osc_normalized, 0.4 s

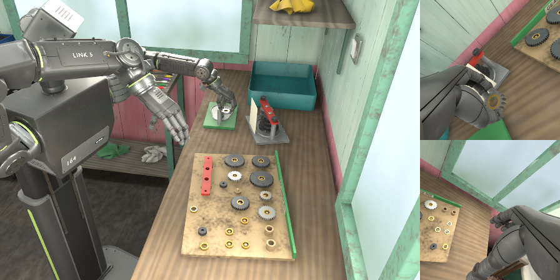R 424 8 416, 0 0 -100, 100 0 0, 81, tips 13 -10 103, 18 89 104, 3 90 105, -11 90 102, -24 88 86. L 308 602 140, 0 0 -100, -95 -32 0, 24, tips 13 -21 104, 19 -59 105, 5 -57 104, -8 -36 47, -18 -35 43. Base. Camera 836 -567 883, -38 73 -57, 89 46 0

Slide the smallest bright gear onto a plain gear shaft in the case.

[0.000, 0.000, 0.000, 0.000, 0.000, 0.000, -1.00, 0.000, 0.000, 0.000, 0.000, 0.000, 0.000, 0.000, 0.000, 0.000, 0.000, 0.000, 0.000, 0.000, 0.000, 0.000, -0.297, 0.462, 0.019, -0.010, -0.002, 0.014, 0.78, 0.002, -0.012, -0.006, -0.003, 0.010, 0.000, 0.000, 0.008, -0.002, 0.000, 0.000, 0.000, 0.000, 0.000, 0.000, 0.000, 0.000, 0.000]
